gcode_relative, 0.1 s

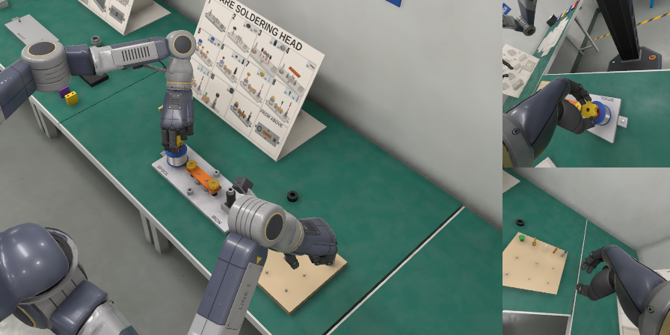R 482 -393 191, 0 1 -100, 97 -25 0, 29, tips 15 24 125, 24 69 125, 6 69 125, -10 40 66, -21 39 59. L 545 101 88, 0 -1 -100, 75 66 -1, 30, tips 16 -23 124, 23 -68 125, 6 -67 125, -10 -43 56, -22 -42 51. Base. Camera 10 -757 1097, 45 49 -74, 73 -68 0

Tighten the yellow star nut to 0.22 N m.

T1 G91 G1 X0.0 Y0.0 Z0.0 A0.0 B0.0 C0.0 S29.6
T2 G91 G1 X0.0 Y0.0 Z0.0 A0.0 B0.0 C0.0 S15.7
T2 M100 (thumb) 0.0 8.0 1.5
T2 M100 (index) 0.0 -2.5 0.5
T2 M100 (middle) 0.4 -3.5 1.0
